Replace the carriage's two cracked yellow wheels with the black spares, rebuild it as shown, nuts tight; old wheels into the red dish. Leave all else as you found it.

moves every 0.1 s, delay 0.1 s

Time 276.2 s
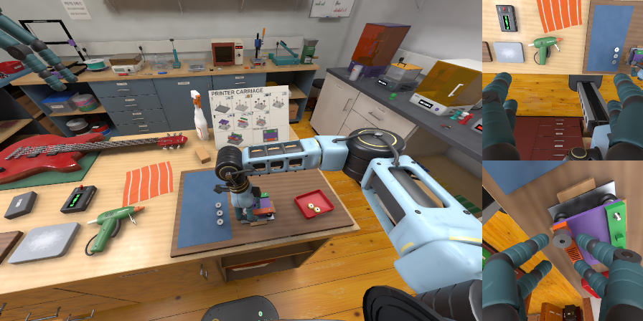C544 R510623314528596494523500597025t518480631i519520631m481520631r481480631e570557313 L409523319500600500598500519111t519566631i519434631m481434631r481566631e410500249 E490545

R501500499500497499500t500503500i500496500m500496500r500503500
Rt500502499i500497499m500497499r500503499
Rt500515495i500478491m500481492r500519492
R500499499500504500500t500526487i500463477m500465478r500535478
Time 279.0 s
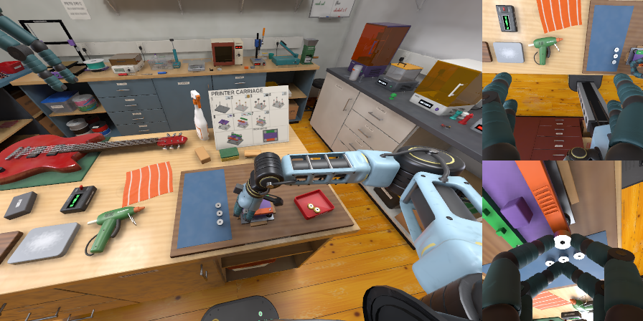C544 R502623316472596505482500402013t518485630i519515630m481504627r481495627e594562304 L409523319500600500598500519111t519566631i519434631m481434631r481566631e409500248 E490545

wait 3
R501499499t501516493i499475487m500482489r500518489
R501497499t499500500i500499500m500499500r500499500
R501492499t500498500i500502500m500502500r500498500
R499485498500498500500t500496500i500504500m500504500r500497500
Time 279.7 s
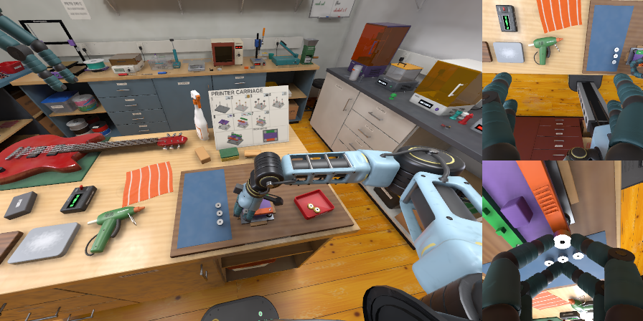C544 R502623316472596505483500401015t518484630i519515630m481505627r481494627e594562304 L409523319500600500598500519111t519566631i519434631m481434631r481566631e409500248 E490545

R493481496500485500500t501490500i500510500m500514502r500487502
R484481493500468500500t501485501i500515500m500521503r500480503
R474486490500451500500t501489501m500520503r500481503
R465491487500439500500i500507500r500487501
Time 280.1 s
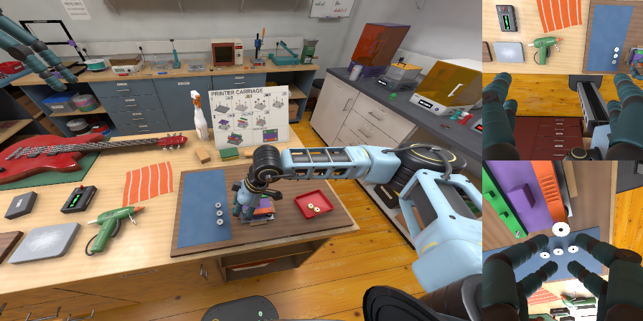C544 R500618315472596501497500400035t518474631i519525631m481517629r481483629e592560306 L409523319500600500598500519111t519566631i519434631m481434631r481566631e409500249 E490545

R461499486500432500500m500508501r500492501e448502519
R461506485500428501500e440504517
R468518486499428501500
R477528488499428501500
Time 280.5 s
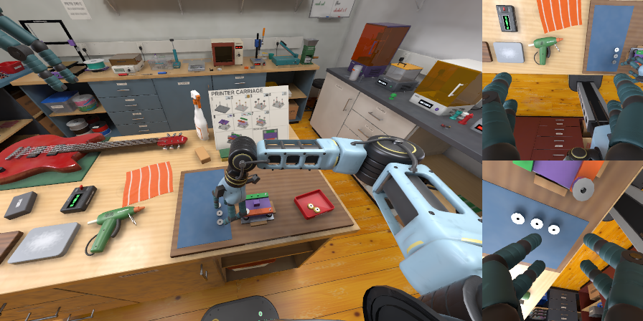C544 R489617310479596481564499423047t519469631i519531631m481531631r481469631e576560311 L409523319500600500598500519111t519566631i519434631m481434631r481566631e410500248 E490545

R488535492500431501500
R496536495500437501500
R501529497500456501500
R502518498500475501500
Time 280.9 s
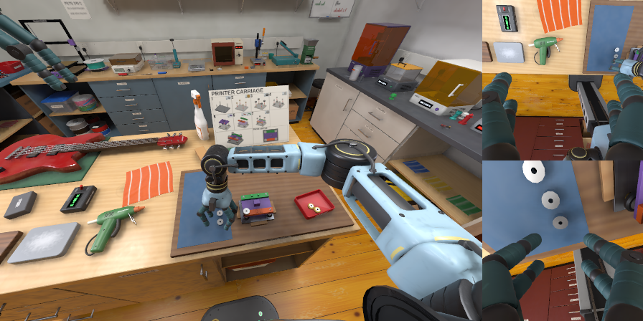C544 R484627307499596471600499492047t519469631i519531631m481532631r481468631e560565312 L409523319500600500598500519111t519566631i519434631m481434631r481566631e410499248 E490545

hold
hold
hold
R501500499
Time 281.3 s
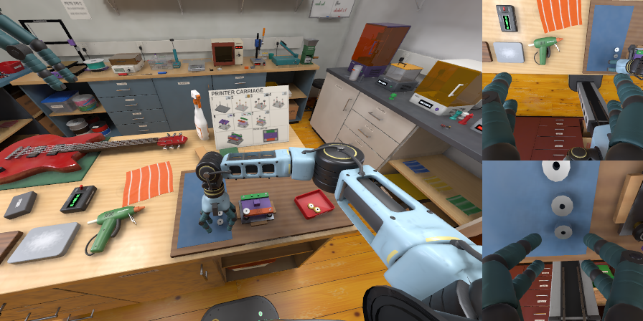C544 R484632307505595471599499513047t519469631i519531631m481532631r481468631e556567312 L409523319500600500598500519111t519566631i519434631m481434631r481566631e410499248 E490545

hold
hold
R502507500501499500500t500512500i500488500m500488500r500512500
R502512500501498500500
R502512500t500513500i500488500m500488500r500512500
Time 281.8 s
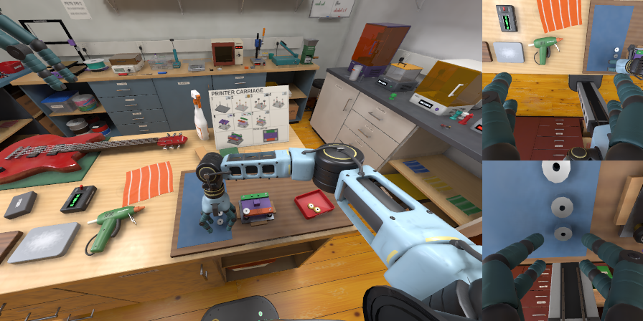C544 R484634307505596471599499514030t519477631i519524631m481524631r481476631e556567312 L409523319500600500598500519111t519566631i519434631m481434631r481566631e410500249 E490545

R502508500t500506500i500489500m500489500r500511500
Rt500506500i500495500m500494500r500505500
R501501499500500501500i500495500m500495500r500505500
Rt500504498i500496498m500497498r500504498
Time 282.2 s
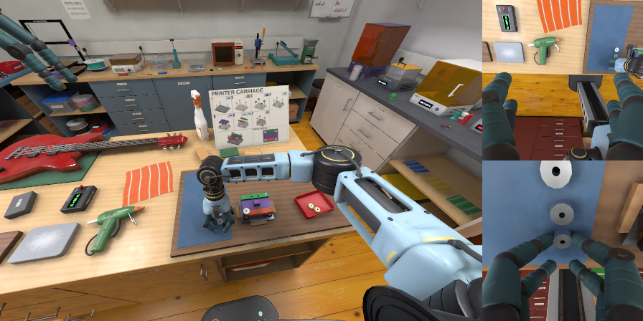C544 R484635307505596472599500515018t519483632i519517631m481515631r481485631e556568312 L409523319500600500598500519111t519566631i519434631m481434631r481566631e410500249 E490545

Rt500507497i500491496m500492496r500508496
Rt500509496i500486494m500489495r500511495
Ri500487495
Ri500487495
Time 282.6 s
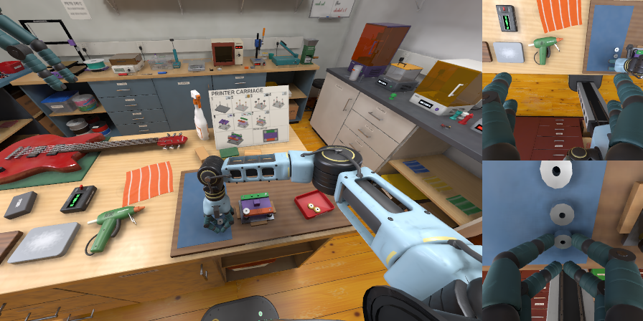C544 R484636307504596472599500515015t519485631i519516631m481507628r481493628e556568312 L409523319500600500598500519111t519566631i519434631m481434631r481566631e410500249 E490545

R501499499t500506498i500491497m500500501r500500501
R501496499t500503500i500494499m500504502r500496502
R502490499500497500500t500503499
R504478500500483500500
R507465502500466500500i500493498m500501500r500499500
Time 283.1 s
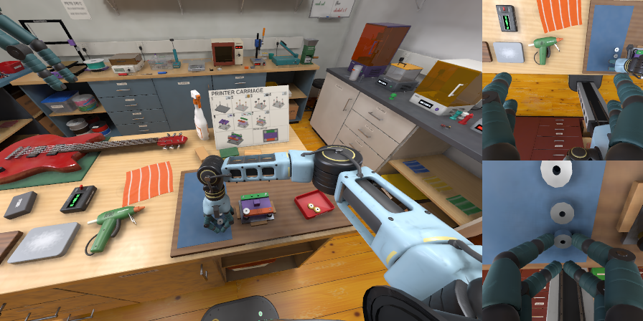C544 R484634307505596472599500517017t519484631i519517631m481509629r481490629e556567312 L409523319500600500598500519111t519566631i519434631m481434631r481566631e410499248 E490545

R513453505500448500500
R520447510500435499500t500505499i500492497m500499499r500501499
R532453519500428499500t500506498i500491496m500497499r500503499
R544464527500426498500t500507498i500489496m500496499r500504499
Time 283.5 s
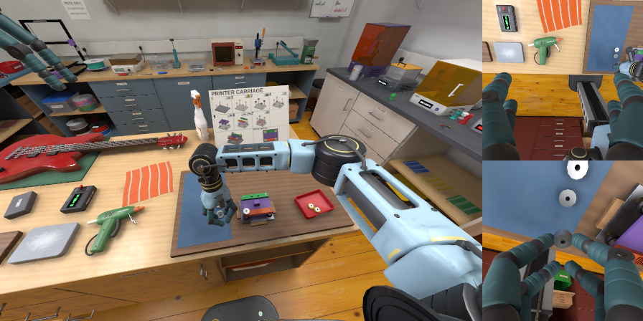C544 R488622309517596478580500561016t519484631i519517631m481510629r481490629e555560313 L409523319500600500598500519111t519566631i519434631m481434631r481566631e410499248 E490545

R553478534500425498500t500508497i500488495m500496498r500504498
R557488538500425498500i500487495m500496498r500504498
R557495539500424498500t500509497m500496498r500504498
R556498539500424498500
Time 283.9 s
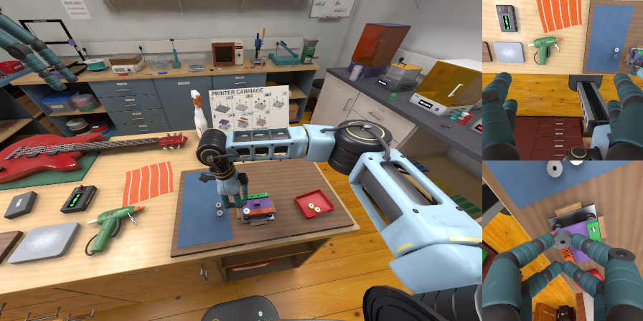C544 R503613320528596499508499600015t519485631i519516631m481507628r481493628e564553314 L409523319500600500598500519111t519566631i519434631m481434631r481566631e410500249 E490545

R554500537500426498500
R549502534500430498500
R539507528500440499500e550494480
R528512520501452499500e537499483
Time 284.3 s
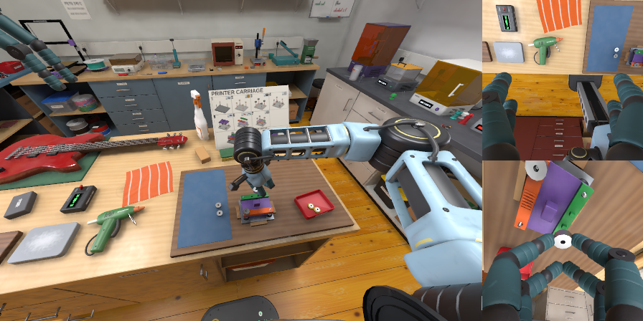C544 R521613335519596522425499566015t519485631i519516631m481507628r481493628e588549308 L409523319500600500598500519111t519566631i519434631m481434631r481566631e410500248 E490545

R516512511501469499500
R508510505
hold
R501502499500498500500t500505498i500490496m500501500r500500501
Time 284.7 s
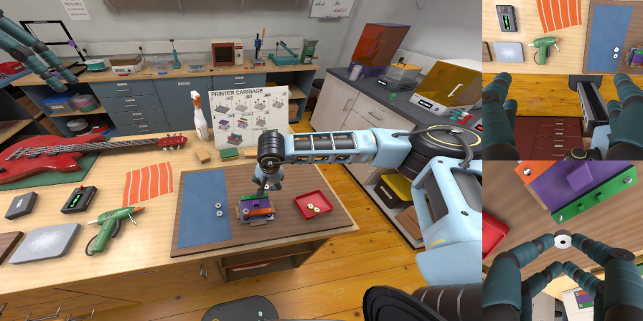C544 R526617339511595528407500536015t519485631i519516631m481507628r481493628e593550305 L409524319500600500598500519111t519566631i519434631m481434631r481566631e409500248 E490545

R500500499t500503499i500494498m500504501r500497501
Rr500497501
Rm500502501
hold
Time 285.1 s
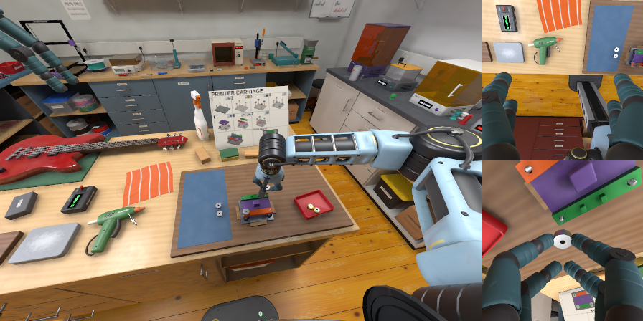C544 R526618339510596528407500536016t519484631i519516631m481510629r481491629e593550305 L409524319500600500598500519111t519566631i519434631m481434631r481566631e409500248 E490545

R500502497
R499506493
R498509491
R499510493
R500509496
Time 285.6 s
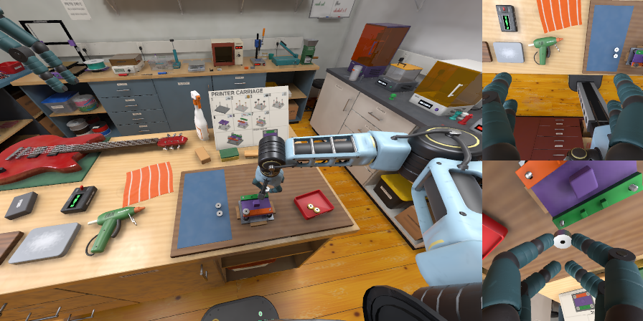C544 R526619338510596528407500536016t519484631i519516631m481510629r481490629e593551305 L409524319500600500598500519111t519566631i519434631m481434631r481566631e409500248 E490545

R500507498500499500500
R500506499
R500505499
R500504499
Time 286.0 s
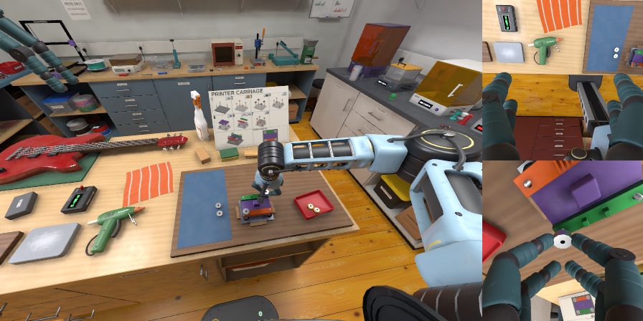C544 R526622337510596528406500535016t519484631i519516631m481510629r481490629e593552305 L409524319500600500598500519111t519566631i519434631m481434631r481566631e409500248 E490545

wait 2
Rt500505499i500493498m500499500
Ri500492497m500498499r500502499
Rt500506498i500490497m500497499r500503499
R501500499500504500500t500509497i500487495m500494498r500506498
R503500498500523500500t500513495i500481492m500489495r500511495
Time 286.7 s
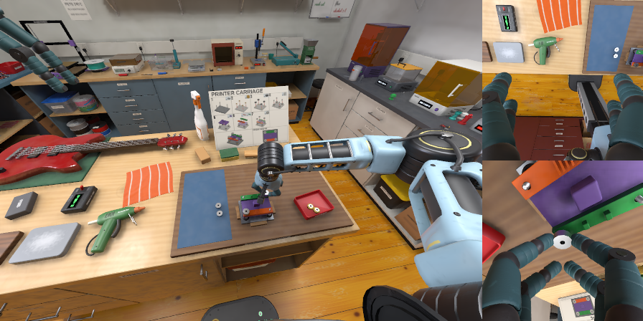C544 R526623337510596528406500535016t519484631i519516631m481508628r481492628e593553306 L409524319500600500598500519111t519566631i519434631m481434631r481566631e409500248 E490545

R504500497500545500500t500514494i500479491m500488494r500512494
R505500495500562500500
R505500493500570500500t500513495
R504500492500572500500r500510495
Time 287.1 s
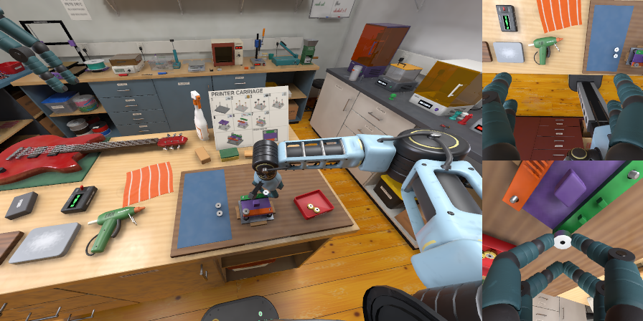C544 R527623337520596521427500568015t519485631i519516630m481506628r481494627e589554308 L409524319500600500598500519111t519566631i519434631m481434631r481566631e409500248 E490545

R502500491500573499500
R501500491500573499500
R499500491500573499500e491508503
R498500492501573499500e497505501
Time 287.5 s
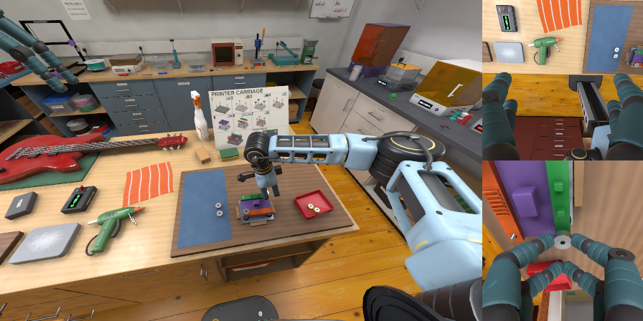C544 R528623334529596499500501600015t519485631i519516630m481506628r481494627e584557309 L409524319500600500598500519111t519566631i519434631m481434631r481566631e409500248 E490545

R496500492501573500500
R495499493501573500500
R494500494500573500500
R494500496500573500500
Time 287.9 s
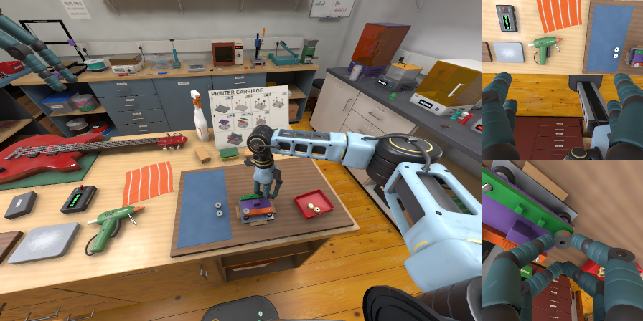C544 R527622331519596479574500567015t519485631i519516631m481506628r481494627e585558309 L409523319500600500598500519111t519566631i519434631m481434631r481566631e410500248 E490545

R493500498500573500500
R493500499500573500500
R493500501499573500500
R494500503499573501500e524500486
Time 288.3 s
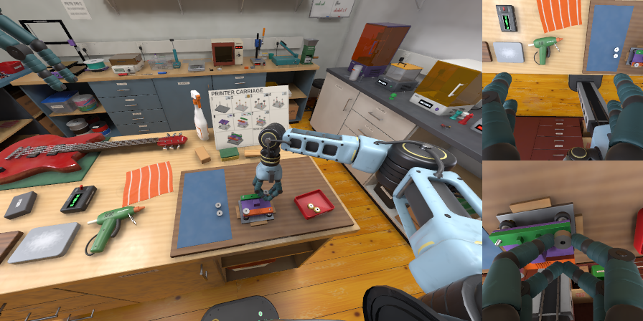C544 R524623330498596472600500491015t519485631i519516631m481506628r481494627e591561306 L409523319500600500598500519111t519566631i519434631m481434631r481566631e410500248 E490545

R494500504500573501500
R495500505500573501500
R496500506500573500500
R498500506500573501500
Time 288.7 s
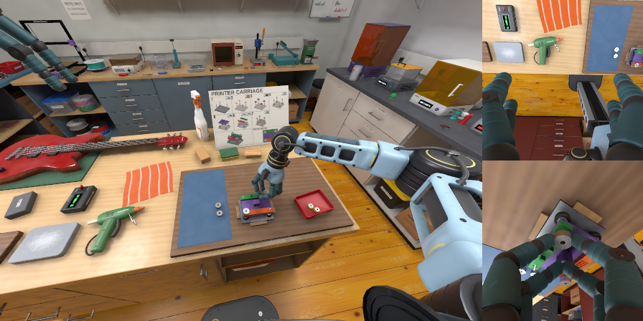C544 R521623332476596485552500415015t519485631i519516631m481506628r481494627e601560300 L409523319500600500598500519111t519566631i519434631m481434631r481566631e409500249 E490545

R500500507500573501500
R501500507500573501500
R503500506500573501500e502499498
R504500506500573501500e499497502
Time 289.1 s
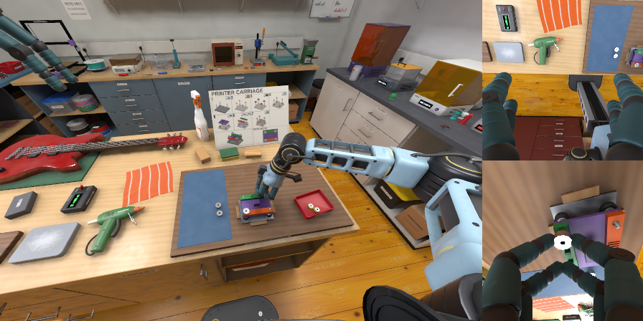C544 R521623335472596506482501402015t519485631i519516631m481506628r481494627e604560298 L409523319500600500598500519111t519566631i519434631m481434631r481566631e409500249 E490545

R505499505500570501500
R504499503500550501500
R502499501501528501500
hold
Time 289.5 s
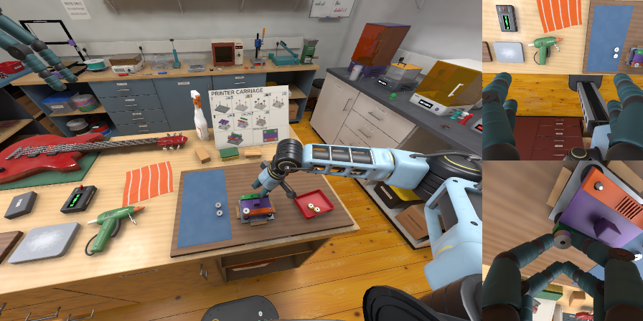C544 R522623337483596523419500441015t519485631i519516631m481506628r481494627e603560299 L409523319500600500598500519111t519566631i519434631m481434631r481566631e410500249 E490545

Rt500509497i499485494m500495498r500504498
Rt500505498i499490496m500501500r500499500
Ri499490496
Ri499490496
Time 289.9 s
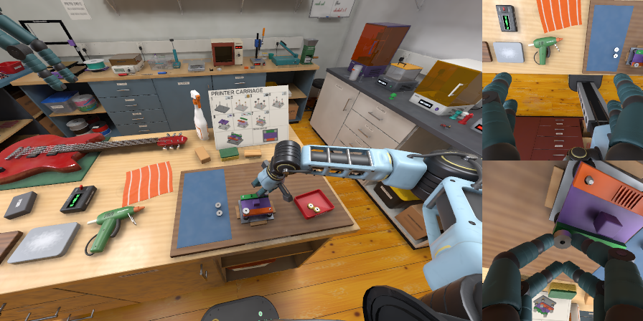C544 R522622337485596525414500449016t519484631i519516631m481507628r481493628e603560299 L409523319500600500598500519111t519566631i519434631m481434631r481566631e410500249 E490545

Rt500503499i499495498m500499500
R500499499500498500500t500501500i500501500
R499498498500484500500t500498500i500502500m500501500r500498500
R497496496500462500500t500496500i500504500m500504500r500496500
R496495495500443500500t500494500i500506500m500510501r500491501
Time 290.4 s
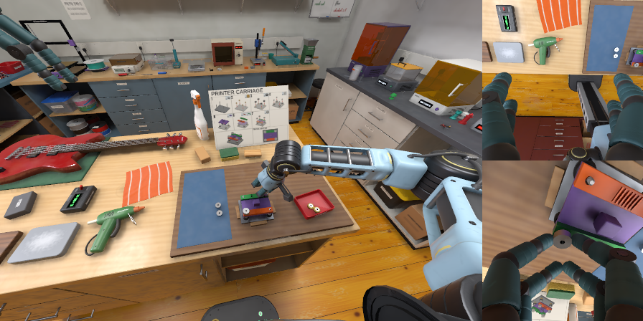C544 R522622337483596524419500441020t519482631i519518631m481508628r481492628e603560298 L409523319500600500598500519111t519566631i519434631m481434631r481566631e409500249 E490545

R495496493500432500500t500496500m500511502r500489502
R497497492500428500500i500502500m500510502r500490502
R498498491500426501500m500507502r500493502
R500499491500426501500e488498510
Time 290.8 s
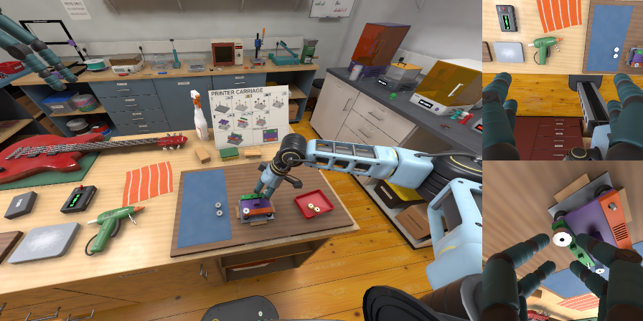C544 R521621335473596508471500404029t519478631i519523631m481518630r481482629e604559298 L409523319500600500598500519111t519566631i519434631m481434631r481566631e409500249 E490545

R501499491500426501500e483501513
R503499492500426501500e478501516
R504499492500425501500m500501500r500499500e475502517
R506499493500425500500e474499517
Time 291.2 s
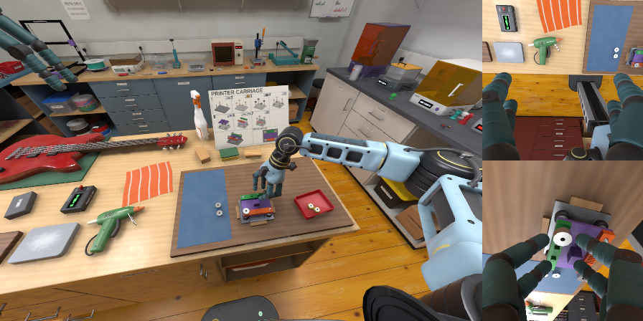C544 R521621332477596482560500420029t519478631i519522631m481522631r481478631e598560302 L409523319500600500598500519111t519566631i519434631m481434631r481566631e409500248 E490545

R507499495500425500500
R507499497500426500500
R508499498500426500500
R508499500500426500500
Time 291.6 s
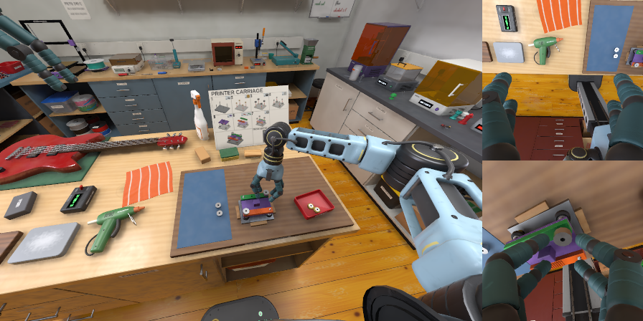C544 R524621330495596471598500482029t519478631i519522631m481522631r481478631e592560306 L409523319500600500598500519111t519566631i519434631m481434631r481566631e409500248 E490545

R508499501500426500500
R507499503500426499500
R506499504500426499500
R505500505500426499500
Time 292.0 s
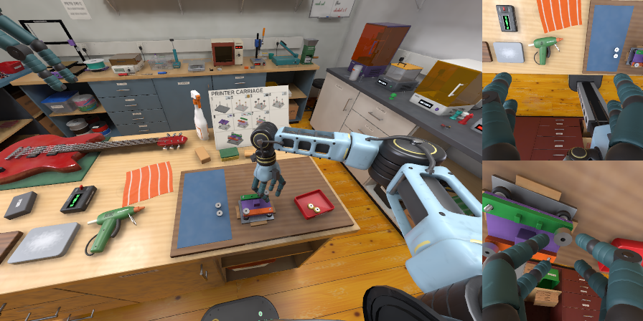C544 R527621331518596477579500561029t519478631i519522631m481523631r481478631e585559309 L409523319500600500598500519111t519566631i519434631m481434631r481566631e410500248 E490545

R504500506500426499500e497489502
R502501507500426500500
R500502507500426500500
R500503506500438500500
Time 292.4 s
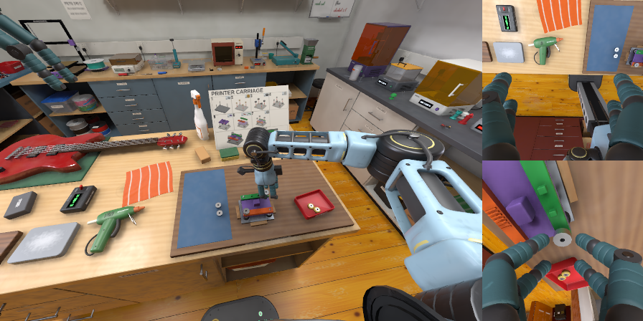C544 R528621334529596502496499600029t519478631i519522631m481523631r481478631e585555309 L409523319500600500598500519111t519566631i519434631m481434631r481566631e410499249 E490545

R500502503500461499500
hold
R500500500
hold
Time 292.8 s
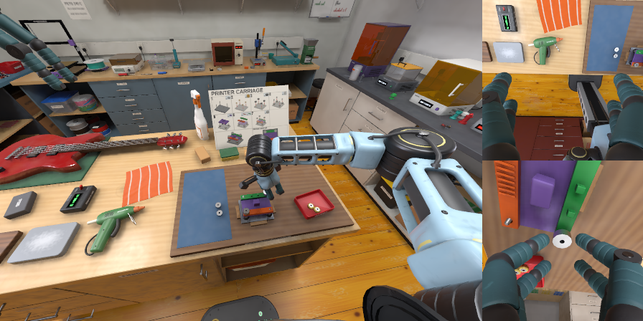C544 R528622336526595514455500589029t519478631i519522631m481523631r481478631e586554309 L409523319500600500598500519111t519566631i519434631m481434631r481566631e410499249 E490545

hold
R501500499499498500500t500505500i500495500m500495500r500505500
R501500499499496501500i500491500r500509500
Rt500505500i500496500m500495500r500504500
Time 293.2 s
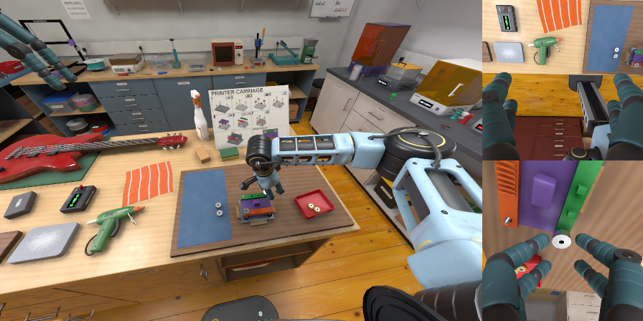C544 R528622336526596514452500588024t519480631i519520631m481520631r481480631e586554309 L409523319500600500598500519111t519566631i519434631m481434631r481566631e410499249 E490545

Rt500505500i500496500m500495500r500504500
R501500499500499500500t500501500i500501500m500495500r500503500
R501500499500503500500t500503499i500495499m500496499r500504499
R501500497500523500500t500508497i500487495m500490496r500511496
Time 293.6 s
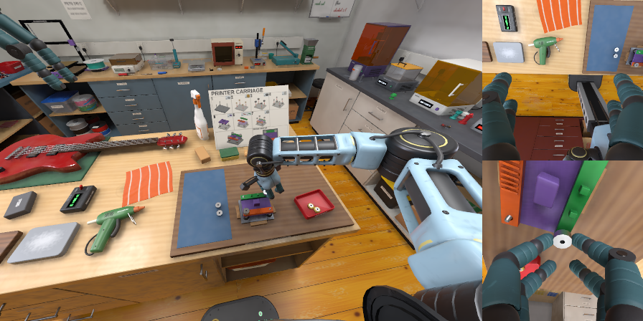C544 R528622336525596514450500587018t519483631i519518631m481515631r481485631e587554309 L409523319500600500598500519111t519566631i519434631m481434631r481566631e410499249 E490545

R502501494500546500500t500513495i500479491m500484492r500517492
R501500492500564500500t500513494m500485492r500516492
R500500491500572499500t500514495i500479491m500488495
R498500491500574499500r500510495
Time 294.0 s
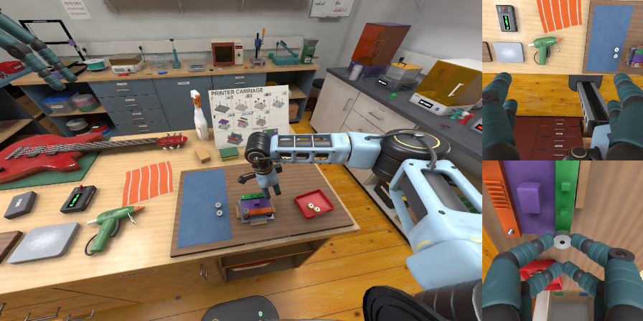C544 R528622334528596503488501599015t519484631i519515630m481506627r481495627e585556309 L409523319500600500598500519111t519566631i519434631m481434631r481566631e410499249 E490545

R497500492500575499500t500514495
R495500492500575499500i500479491m500490495e506505497
R494500493500575499500
R493500495500575500500
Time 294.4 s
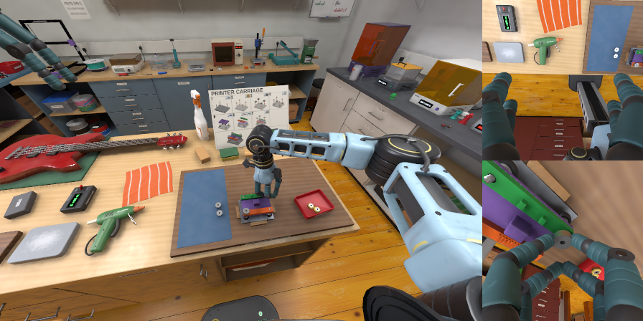C544 R527622331522596480567500575015t518485631i519516631m481506628r481494627e584559309 L409523319500600500598500519111t519566631i519434631m481434631r481566631e410499249 E490545

R493500497500575500500
R493500499500575500500
R492500500499575500500
R493500502499575500500
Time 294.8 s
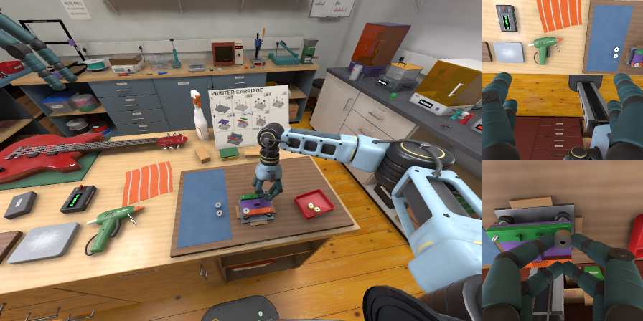C544 R524622330500596471600500499015t518485631i519516631m481506628r481494627e590560307 L409523319500600500598500519111t519566631i519434631m481434631r481566631e410499249 E490545

R494500503499576500500
R495500505500576500500e523497485
R496500506500576500500
R498500507500575500500
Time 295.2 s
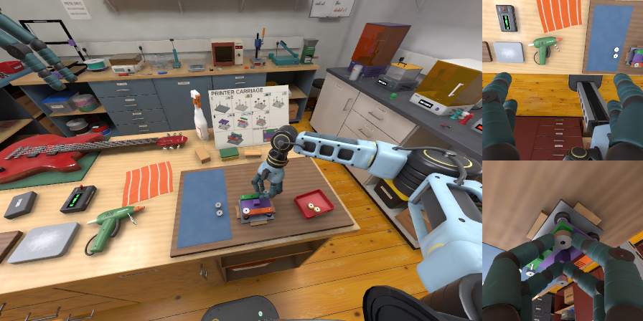C544 R521623332477596484556500417015t518485631i519516631m481506628r481494627e600560300 L409523319500600500598500519111t519566631i519434631m481434631r481566631e410499249 E490545

R499500507500575501500
R501500507500575501500
R502500507500575501500
R504500506500575501500
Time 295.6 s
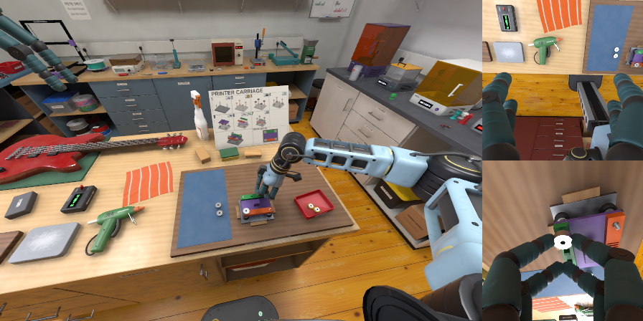C544 R521623335473596507475500403015t518485631i519516631m481506628r481494627e604560298 L409523319500600500598500519111t519566631i519434631m481434631r481566631e409500249 E490545

R505500505500572501500e492501506
R504500503501552501500
hold
R501500500500512500500
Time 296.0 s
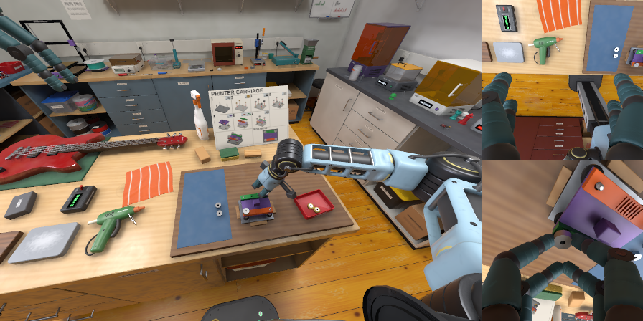C544 R522623337484596524417500444015t518485631i519516631m481506628r481494627e603560299 L409523319500600500598500519111t519566631i519434631m481434631r481566631e409500249 E490545

R500500500500504500500
hold
hold
hold
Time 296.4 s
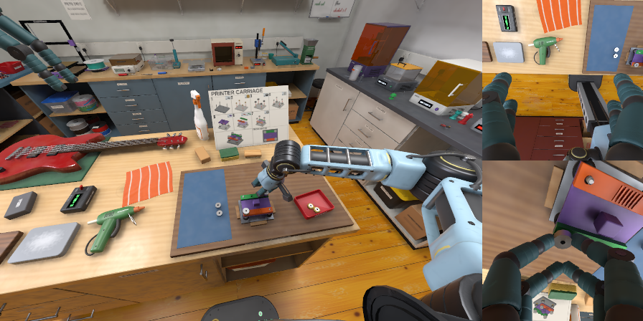C544 R522623337485596525414500449015t518485631i519516631m481506628r481494627e602560299 L409523319500600500598500519111t519566631i519434631m481434631r481566631e409500249 E490545

R500499499500498500500t500507498i500489496m500495498r500505498
R499498499500493500500t499500500i500499500m500501500r500501500
R497497497500473500500t500498500i500502500m500502500r500498500
R496496495500452500500t500496500i500504500m500504500r500496500
R496495493500436500500t500494500i500507500m500510501r500490501
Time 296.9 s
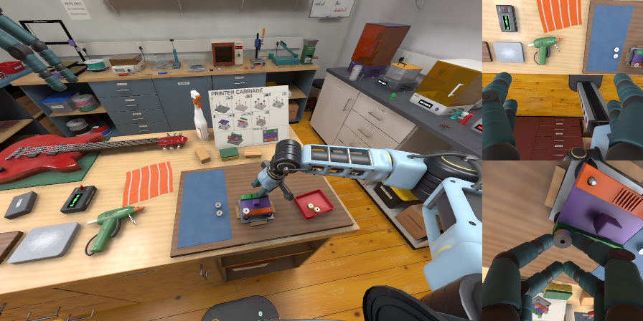C544 R522622337483596523419500441018t518483631i519517631m481508628r481493628e603560298 L409523319500600500598500519111t519566631i519434631m481434631r481566631e409500249 E490545

R496495492500429501500t500494500m500511502r500489502
R497496492500426501500t500497500i500503500m500510502r500490503
R499498492500425501500m500507502r500493502e489499509
R501499491500425501500i500499500r500495501e485499512
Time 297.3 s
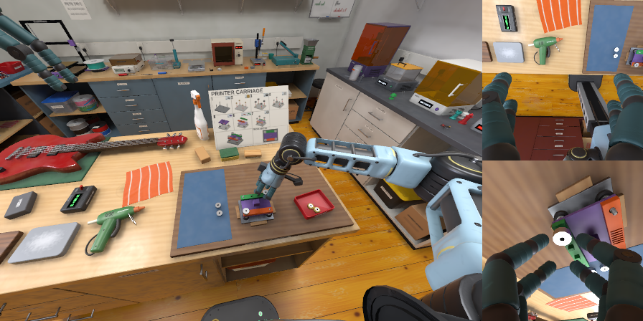C544 R521621334472596501492499400030t518477631i519523631m481519630r481482630e603560299 L409523319500600500598500519111t519566631i519434631m481434631r481566631e409500249 E490545

R502499491500425502500r500497501e480500515
R504499492500425502500
R505499492500425501500m500501500
R507499494500425501500
